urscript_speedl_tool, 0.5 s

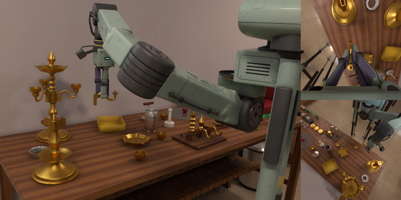R -145 212 913, -2 100 5, -40 -5 92, 7. Base. Camera 467, 1 24 97, 100 -6 0

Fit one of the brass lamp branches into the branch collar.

speedl(in_tool([0.191, -0.023, 0.034, 0.00, 0.02, -0.47]), a=5)
rq_move(255)
set_base([0.000, 0.000, 0.000])
